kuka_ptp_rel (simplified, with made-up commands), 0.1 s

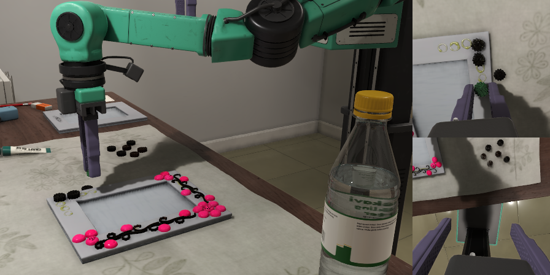R joints 115 20 -94 84 -67 97 -116, 390 10 1118, 0 0 -100, 0 -100 0, 80. L joints 65 14 -51 49 51 -96 39, 597 192 893, 0 0 -100, 25 -97 0, 19. Torso joints 779. Camera 603 887 1171, -27 -91 -32, -96 28 0

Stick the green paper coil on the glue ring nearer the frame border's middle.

L: PTP_REL {A1 -0.27, A2 -0.08, A3 -0.08, A4 -0.17, A5 -0.09, A6 0.39, A7 -0.04}
L: GRIP(16.7)
